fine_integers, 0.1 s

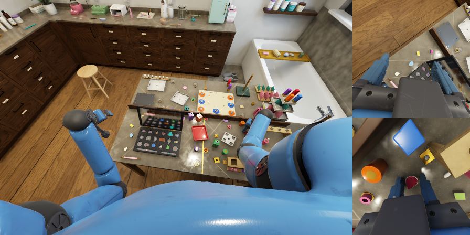R 409 -593 17, 0 0 -100, -74 -68 0, 37. L 505 302 306, 55 11 -83, 41 -90 15, 94. Base. Camera 99 -13 864, 53 -10 -84, -18 -98 0
40910,-59334,1735,-28717,12647,-29,3667,50500,30156,30555,29015,6928,9194,9400,0,0,0

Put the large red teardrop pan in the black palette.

40878,-59336,1688,-28716,12657,-40,2267,50490,30172,30551,29013,6929,9194,9400,4,-6,-2
